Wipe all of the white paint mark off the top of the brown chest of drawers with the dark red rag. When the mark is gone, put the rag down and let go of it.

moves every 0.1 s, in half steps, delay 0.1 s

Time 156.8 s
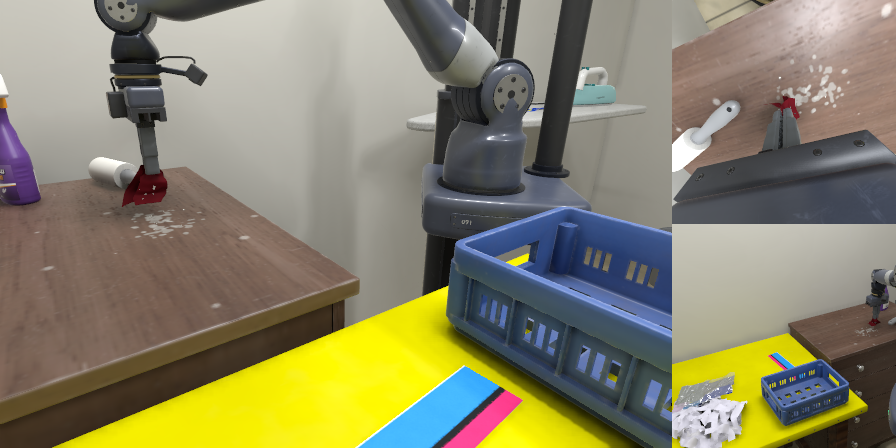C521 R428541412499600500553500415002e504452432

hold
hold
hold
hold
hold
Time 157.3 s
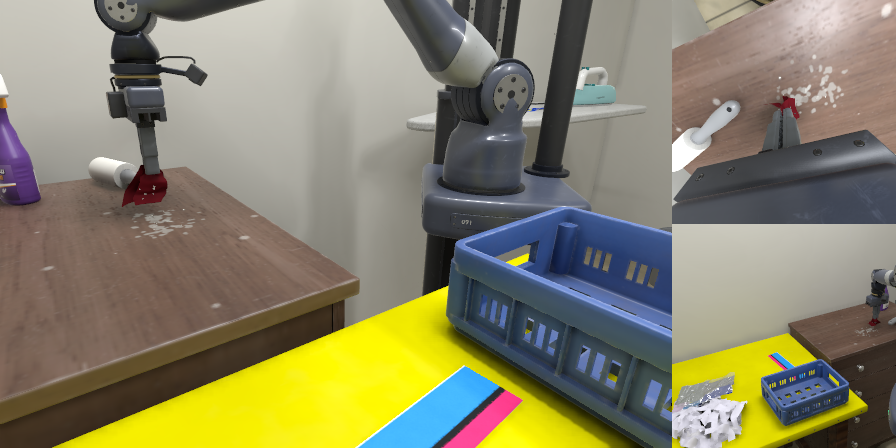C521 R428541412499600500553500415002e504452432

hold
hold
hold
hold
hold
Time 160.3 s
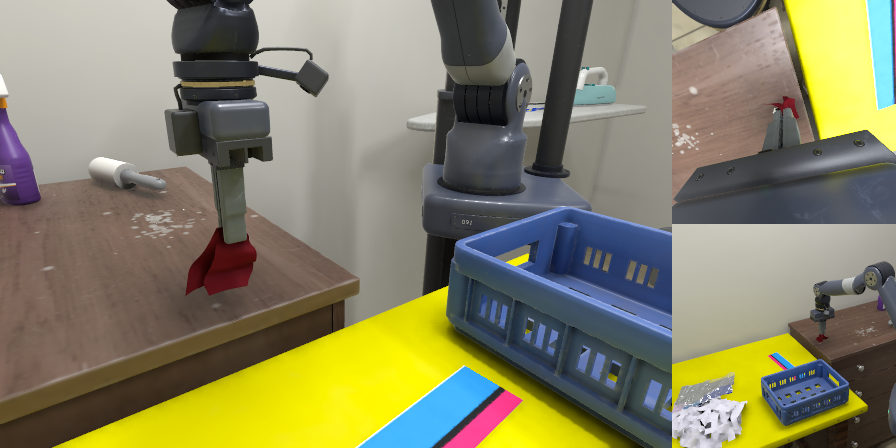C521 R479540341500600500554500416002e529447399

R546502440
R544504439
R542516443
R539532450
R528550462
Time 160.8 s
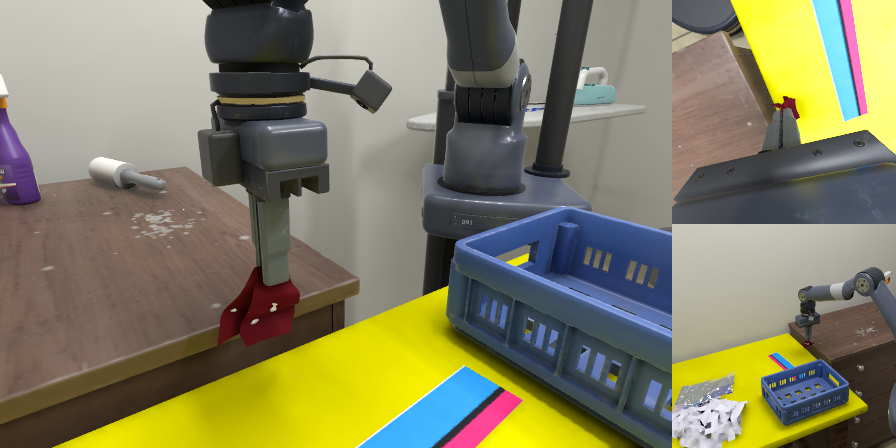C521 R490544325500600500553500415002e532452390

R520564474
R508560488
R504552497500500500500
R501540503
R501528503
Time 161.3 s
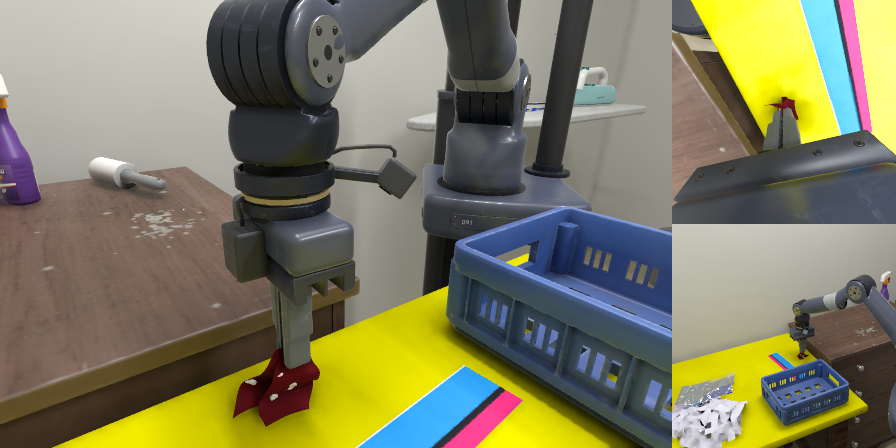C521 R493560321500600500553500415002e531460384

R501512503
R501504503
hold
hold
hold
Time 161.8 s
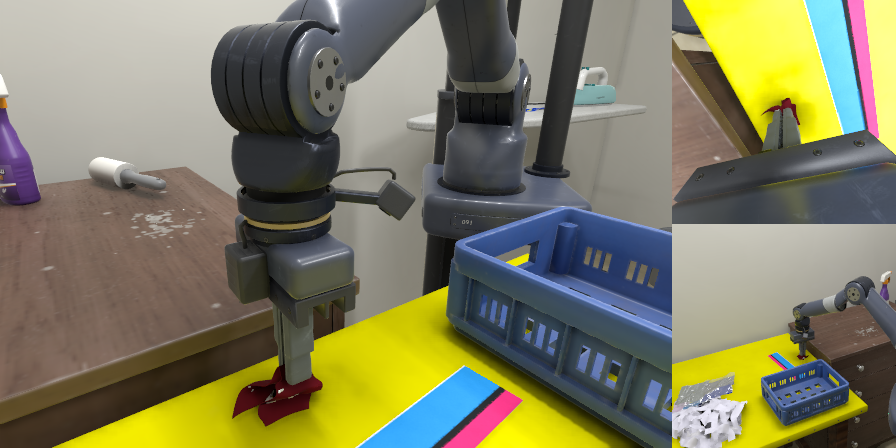C521 R493562322500600500553500416002e531461384

hold
hold
R499496502
hold
hold
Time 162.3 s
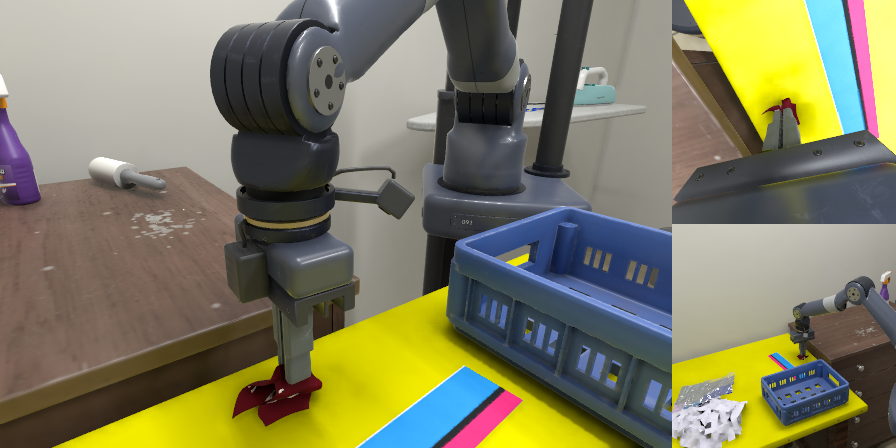C521 R493562322500600500553500416002e531461384

hold
hold
R501500503500500500540
R501498503500500500540
R501498503500500500540
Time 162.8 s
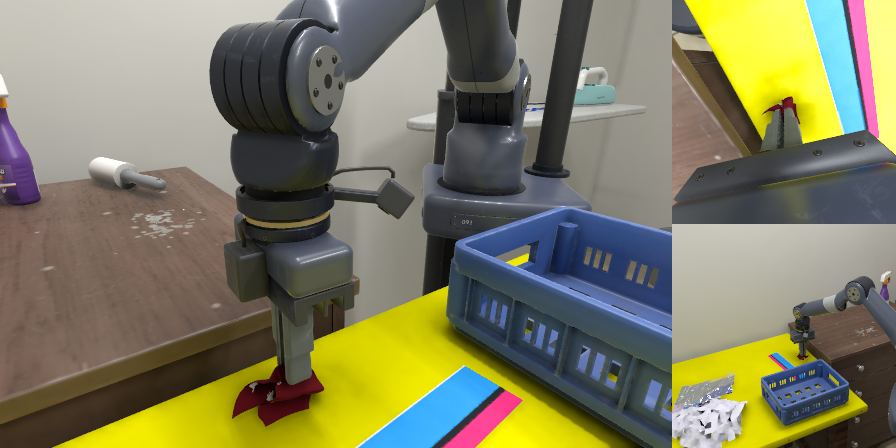C521 R493562322500600500553500415014e531461384

R502498501500500500540
R500498500500500500532
R499498502
hold
hold
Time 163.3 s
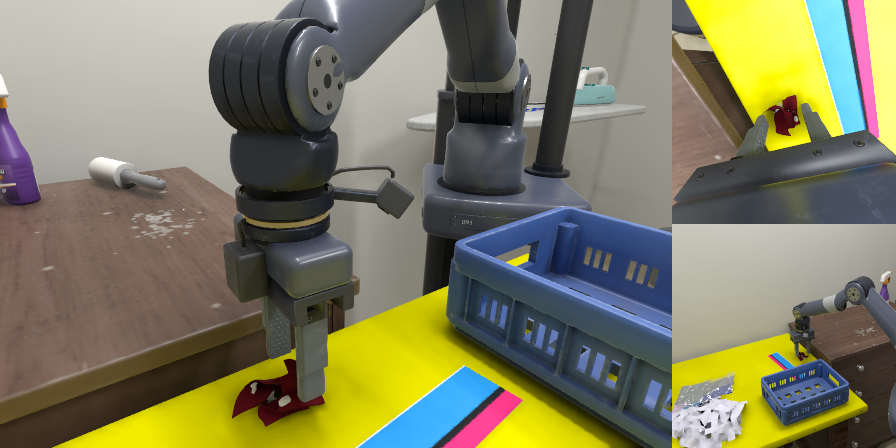C521 R493562322500600500553500415055e531461384

hold
hold
hold
hold
hold
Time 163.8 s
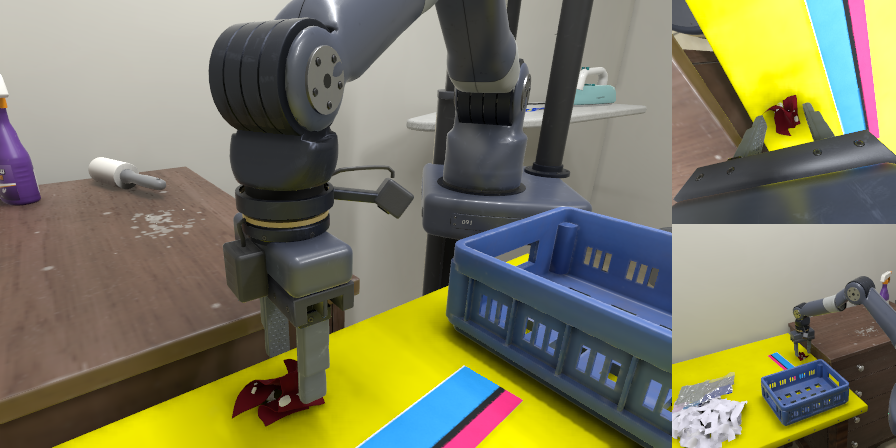C521 R493562322500600500553500415055e531461384

hold
R502492501
R502480501
R501462503
R501442503
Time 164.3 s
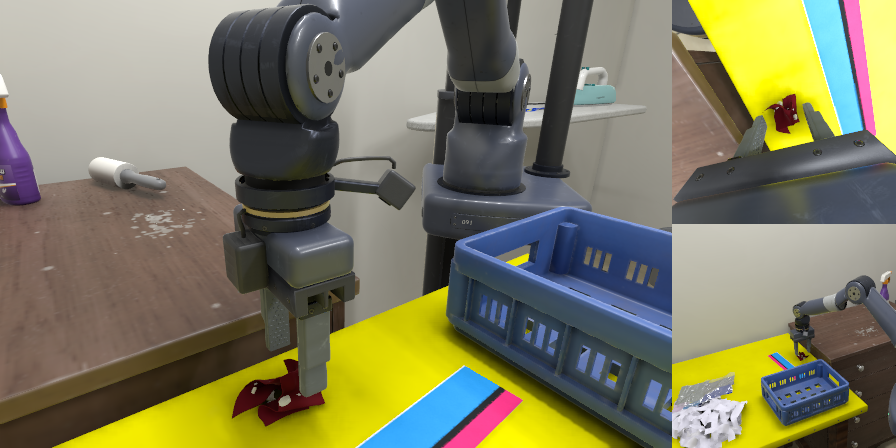C521 R493558322500600500553500415055e531459385

R499422502
R500406500
R500408500
R501426503
R501450503
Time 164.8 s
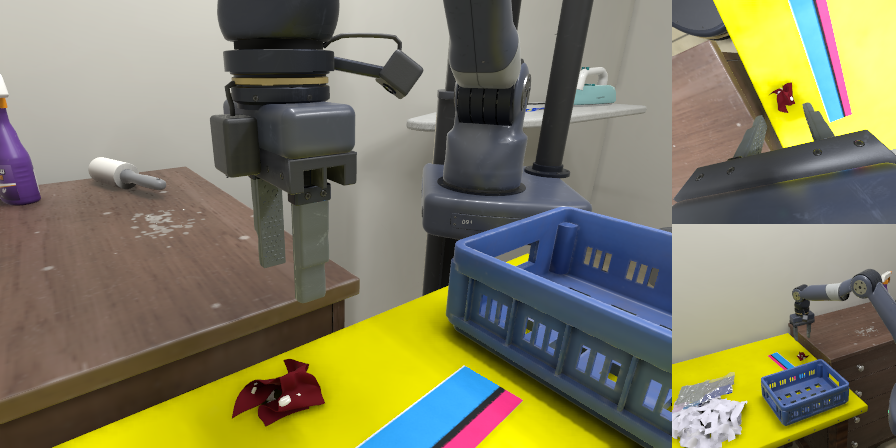C521 R493536322500600500553500415055e535451390

hold
hold
R501500503
R501498503
hold
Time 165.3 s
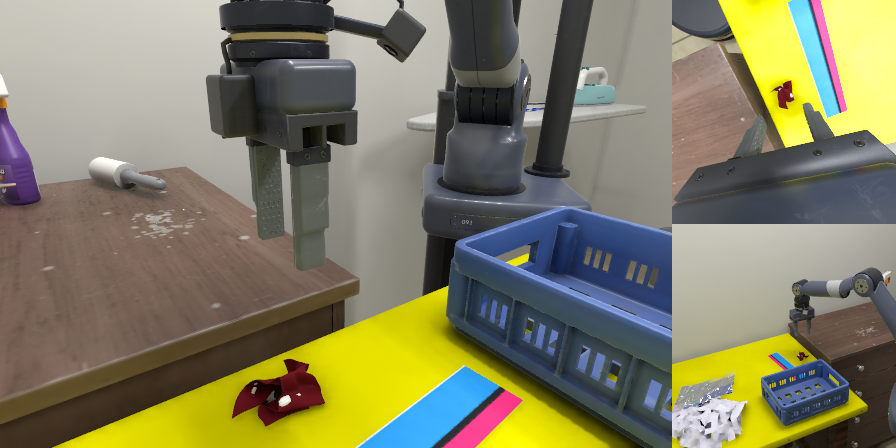C521 R493533322500600500553500415055e535451390

hold
hold
hold
hold
hold
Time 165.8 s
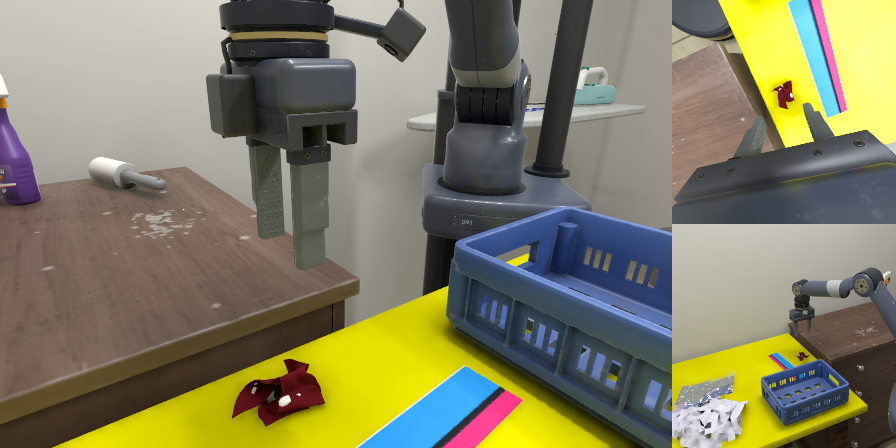C521 R493533322500600500553500415055e535451390

hold
hold
hold
hold
hold
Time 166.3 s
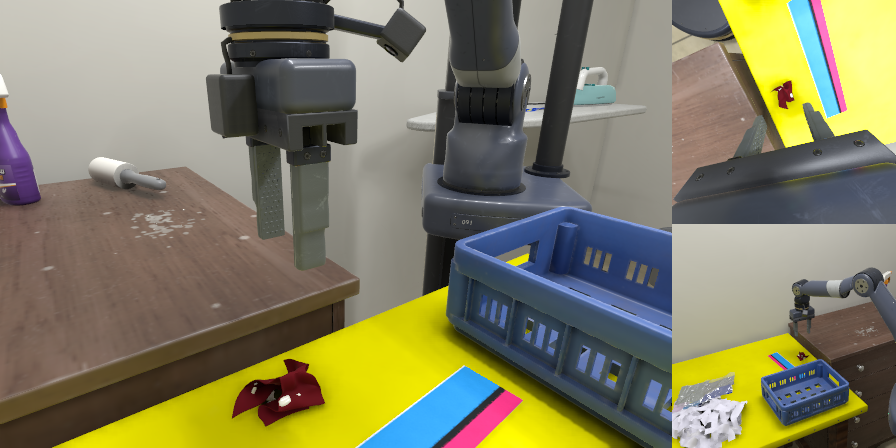C521 R493533322500600500553500415055e535451390

hold
hold
hold
hold
hold
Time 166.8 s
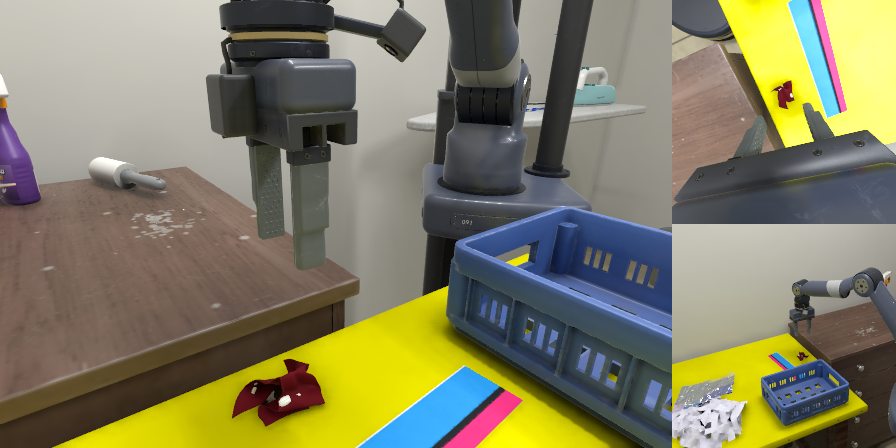C521 R493533322500600500553500415055e535451390

done
